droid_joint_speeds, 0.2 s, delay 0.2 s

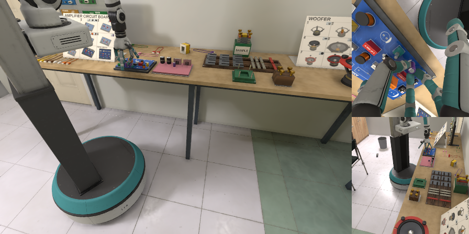R joints -17 35 135 0 10 -105, 390 100 827, 0 0 -100, -52 85 0, 14, tips 0 -16 147, 99 -32 140, 9 13 147, -8 10 145, -98 -32 141. Torso joints 734. Base. Camera -81 -889 1239, 52 58 -63, 74 -67 -1

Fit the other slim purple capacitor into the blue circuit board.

[0.00, -0.14, 0.04, 0.00, 0.10, 0.00, 0.89, 0.000, 0.000, 0.000, 0.045, -0.015, -0.028, 0.000, 0.000, 0.000, -0.005, 0.009, 0.005, -0.043, -0.015, -0.035, 0.000, 0.000, 0.000, 0.00]
